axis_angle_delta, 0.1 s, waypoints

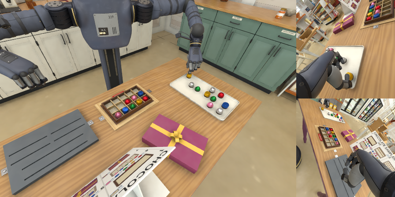R 500 -300 180, 0 0 -100, 50 87 0, 0, tips 17 35 107, 18 58 108, 7 43 74, -10 40 66, -21 39 60. L 397 404 44, 0 0 -100, -92 39 0, 22, tips 17 -21 106, 17 -73 108, 6 -44 74, -10 -40 66, -22 -39 60. Base. Camera 966 -67 515, -64 26 -72, 33 94 4

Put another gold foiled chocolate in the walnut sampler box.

right position: 0.1 0.0 -0.1; rotation: -0.88 -0.32 0.36 0.3; gripper: 0.0; thumb: 0.0 0.0 0.0; index: 0.0 0.0 0.0; middle: 0.0 0.1 0.0; ring: 0.0 0.0 -0.1; little: 0.0 0.1 -0.1
left position: -0.5 1.9 -1.8; rotation: 0.93 0.04 0.36 0.4; middle: 0.0 0.0 0.0; ring: 0.0 0.0 0.0; little: 0.0 0.0 0.0
base: 0.0 0.0 0.0
